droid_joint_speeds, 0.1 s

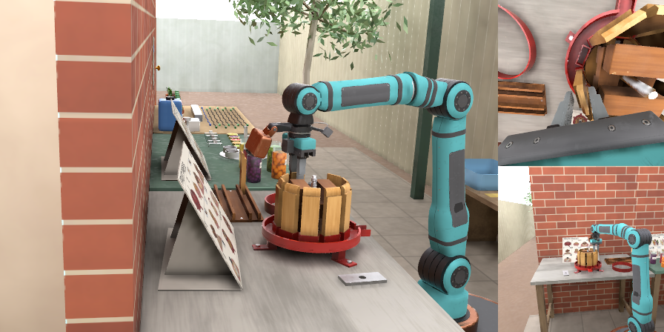R joints -14 2 91 0 86 1, 663 154 177, 0 0 -100, -24 97 0, 28. Camera 1168 1720 594, -22 -95 -23, -98 22 4

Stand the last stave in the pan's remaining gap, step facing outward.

[0.02, 0.03, -0.39, 0.00, 0.37, -0.07, 0.74]
